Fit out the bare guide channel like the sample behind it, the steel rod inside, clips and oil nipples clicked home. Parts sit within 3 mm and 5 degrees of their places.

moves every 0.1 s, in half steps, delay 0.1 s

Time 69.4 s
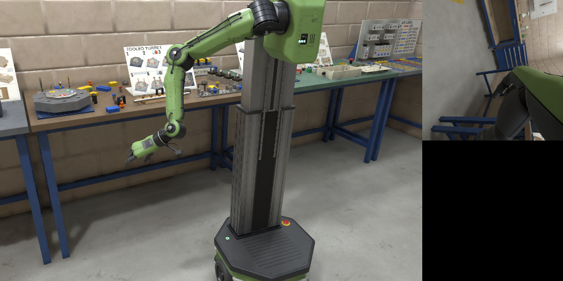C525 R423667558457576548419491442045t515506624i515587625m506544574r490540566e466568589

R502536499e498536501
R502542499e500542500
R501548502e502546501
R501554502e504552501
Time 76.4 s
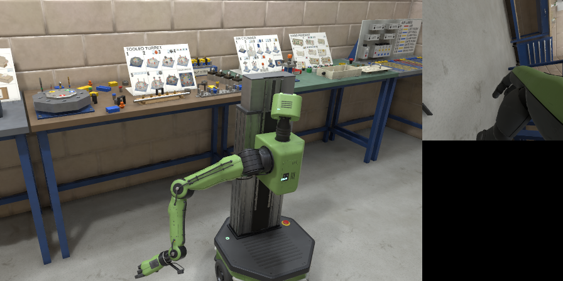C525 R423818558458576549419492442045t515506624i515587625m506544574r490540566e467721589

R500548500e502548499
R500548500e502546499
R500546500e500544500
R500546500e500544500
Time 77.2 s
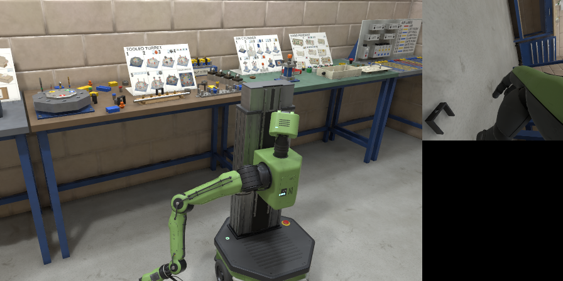C525 R423837558458577549419492442045t515506624i515587625m506544574r490540566e467739589

R501546502e500544500
R501546502e500544500
R500544500e500542500
R500538500e496538499
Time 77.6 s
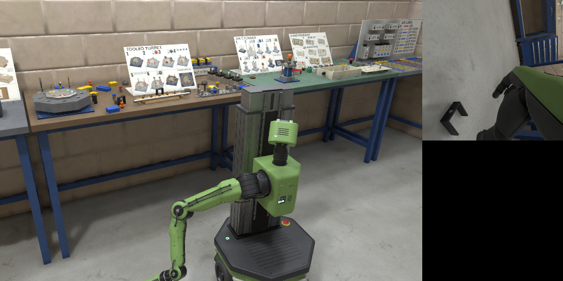C525 R423847558458577549419492442045t515506624i515587625m506544574r490540566e467749589

R500530500e496530499
R500522500e498522501
R500514500e500514500
R500508500e500508500
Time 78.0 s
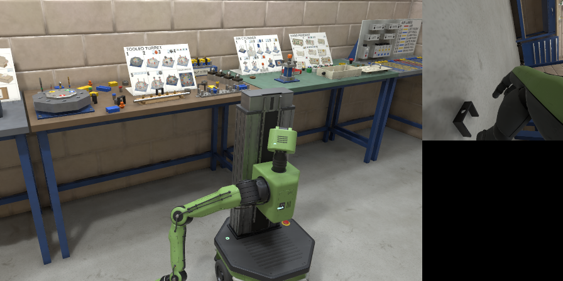C525 R423854558457576548419491442045t515506624i515587625m506544574r490540566e466756589

hold
hold
hold
R496516501499502498500
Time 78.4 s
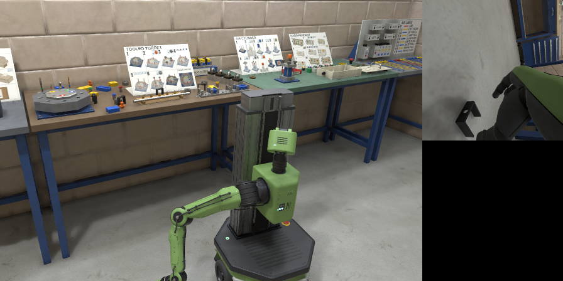C525 R423855558457576548419491442045t515506624i515587625m506544574r490540566e466757589

R492532502501504496500
R493540504503506495500
R492538502501506496500
R493534504501504496500
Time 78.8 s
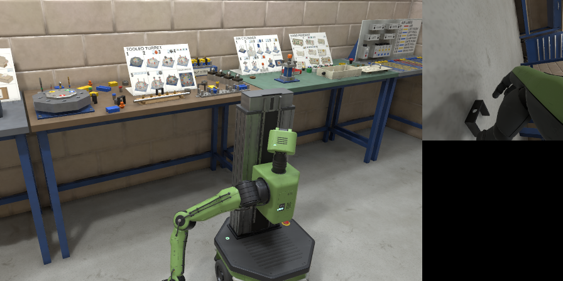C525 R422862559461577551417495445045t515506624i515587625m506544574r490540566e470762589

R493526506501502496500
R495520505
R495516505501502498500
R497510503
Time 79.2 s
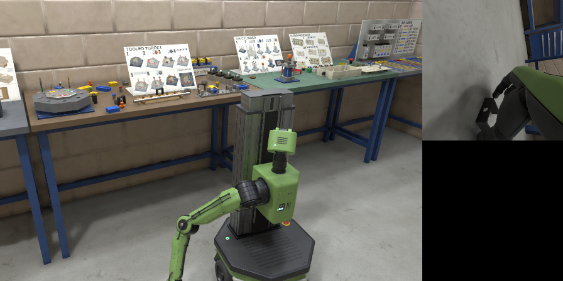C525 R421867560465578552416498446045t515506624i515587625m506544574r490540566e473768588

hold
Rt502505500i500495500
R497500505
hold
Rt503506500
hold
Rt503502500i501499500
Rt503513500i501488500m500500499r500500499
